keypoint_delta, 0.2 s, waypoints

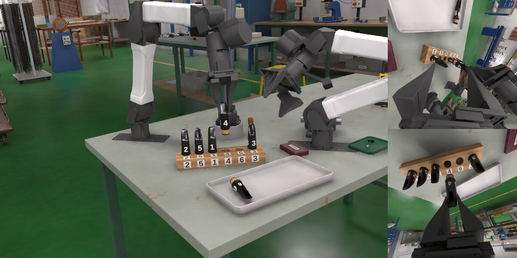R 64 280 963, 7 91 -41, 100 -4 8, 21. L 204 276 965, -73 60 -34, -57 -80 -20, 75. Camera 436, -2 33 95, 100 7 0

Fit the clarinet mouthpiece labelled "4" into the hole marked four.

R499512502505500501496500501 L500499500498501501500501498
